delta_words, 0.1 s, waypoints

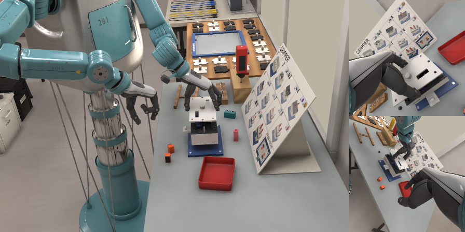R -134 580 980, 0 100 0, 92 0 40, 17, tips 15 24 124, 15 69 125, 7 44 74. L 36 657 1158, 0 100 0, -100 0 4, 84, tips 15 0 125, 24 -100 126, 6 -98 125. Base. Camera 1599, -4 51 86, 100 9 0

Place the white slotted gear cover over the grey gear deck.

R right 0 tipaway 0 close 1t500500500i500500500m500500500 L down 5 near 1 tipaway 0 close 15t500490501i500501500m500508500 B500500500
